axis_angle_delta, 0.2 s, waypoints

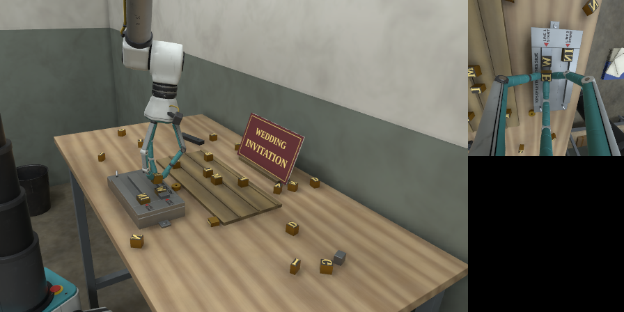R 175 -474 80, -14 6 -99, -59 80 13, 17, tips 0 -18 199, 16 10 199, -7 4 196. Base. Camera -489 -1112 529, 78 48 -40, 53 -85 3

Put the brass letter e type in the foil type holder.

position: -0.3 -0.1 -0.2; rotation: 0.13 0.99 0.00 0.5; gripper: 0.2; thumb: 0.0 0.8 -0.2; index: -0.7 -1.0 -0.3; middle: 0.1 0.0 0.0
base: 0.0 0.0 0.0
